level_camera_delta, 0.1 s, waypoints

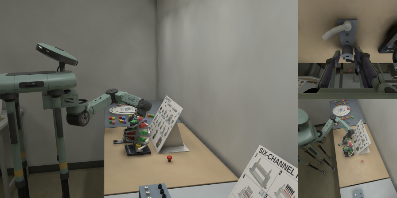R -162 590 1657, -52 85 -9, 16 0 -99, 40. Base. Camera 1478, 0 20 98, 100 2 0

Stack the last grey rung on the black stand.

R500500500501499500460 B500500500
